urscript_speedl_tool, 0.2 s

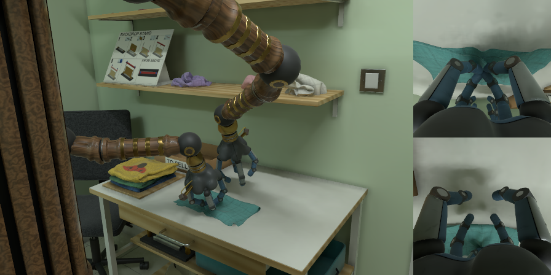R 110 548 1327, 19 95 24, 15 22 -96, 70, tips 0 -45 179, 44 0 179, 0 44 179, -44 0 179. L -2 598 1185, 24 92 31, -96 28 -8, 7, tips 0 16 172, 10 0 169, 0 -11 170, -8 3 168. Base. Camera 617, -1 28 96, 100 4 0

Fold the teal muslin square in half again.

speedl(in_tool([0.000, 0.000, 0.000, 0.00, 0.00, 0.00]), a=5) # right
rq_move(165) # right
set_thumb([0.000, 0.000, 0.000]) # right
set_index([0.000, 0.000, 0.000]) # right
set_middle([0.000, 0.000, 0.000]) # right
set_ring([0.000, 0.000, 0.000]) # right
speedl(in_tool([0.007, 0.005, 0.000, 0.00, 0.00, 0.00]), a=5) # left
rq_move(241) # left
set_thumb([0.000, 0.024, 0.020]) # left
set_index([0.039, 0.000, 0.025]) # left
set_middle([-0.001, -0.039, 0.027]) # left
set_ring([-0.035, -0.003, 0.029]) # left
set_base([0.000, 0.000, 0.00])
